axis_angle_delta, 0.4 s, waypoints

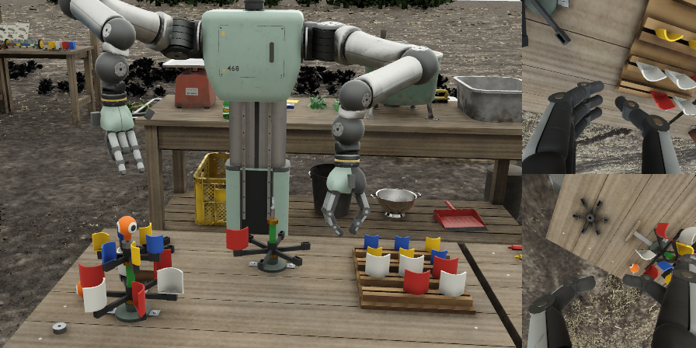R 554 -290 1132, -1 -1 -100, 81 59 -1, 36, tips 0 -27 129, 23 99 133, 0 26 131, -23 102 129. L 609 271 1005, 21 2 -98, -17 98 -2, 17, tips 0 18 145, 23 -16 146, 0 -17 147, -23 -17 146. Base. Camera 1872 167 1550, -95 -7 -31, -8 100 1

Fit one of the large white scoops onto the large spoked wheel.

right position: 0.0 0.0 0.0; thumb: 0.0 -0.1 0.0; index: 0.0 0.3 -0.3; middle: 0.0 0.1 -0.1; ring: 0.0 -0.1 0.1
left position: -0.7 4.4 0.0; rotation: -0.23 -0.01 0.97 40.8; gripper: 1.7; thumb: 0.0 0.1 0.0; index: 0.0 0.0 0.0; middle: 0.0 0.0 0.0; ring: 0.0 0.0 0.0
base: 0.0 0.0 0.0
